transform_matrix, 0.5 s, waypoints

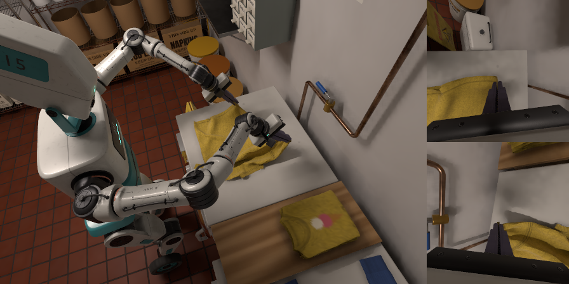R 738 -164 96, 68 -3 -74, -74 3 -68, 3. L 646 139 73, 55 -5 -83, 83 -1 55, 3. Base. Camera 333 -638 947, 13 57 -82, 92 -37 -11
right matrix: -0.039 -0.735 0.677 0.738 -0.999 0.028 -0.027 -0.164 0.001 -0.677 -0.736 0.096; gripper: 0.003
left matrix: 0.032 0.834 0.550 0.646 0.999 -0.008 -0.047 0.139 -0.035 0.551 -0.834 0.073; gripper: 0.003
base: 0.000 0.000 0.000

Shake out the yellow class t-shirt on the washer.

right matrix: -0.065 -0.715 0.696 0.774 -0.998 0.048 -0.044 -0.160 -0.002 -0.698 -0.716 0.045
left matrix: 0.063 0.818 0.571 0.683 0.998 -0.044 -0.047 0.144 -0.013 0.573 -0.820 0.035; gripper: 0.000
